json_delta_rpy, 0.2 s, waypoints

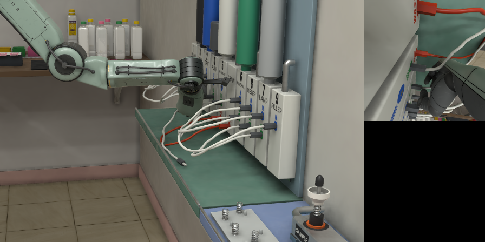R 754 58 115, 48 88 0, -20 11 -97, 7, tips 22 38 128, 24 75 131, 8 52 88, -13 48 80. Camera 159 -1747 552, 27 93 -26, 96 -28 2

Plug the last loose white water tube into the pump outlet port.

{"arm": {"position": {"x": -2.3, "y": 0.9, "z": 0.0}, "rotation": {"roll": 0.0, "pitch": 0.0, "yaw": 0.6}, "grip": 0.11, "thumb": {"thumb_x": 0.4, "thumb_y": -4.8, "thumb_z": 0.5}, "index": {"index_x": -0.1, "index_y": 4.4, "index_z": 0.0}, "middle": {"middle_x": 0.2, "middle_y": -0.2, "middle_z": 1.0}, "ring": {"ring_x": 0.0, "ring_y": 0.7, "ring_z": 2.0}}}
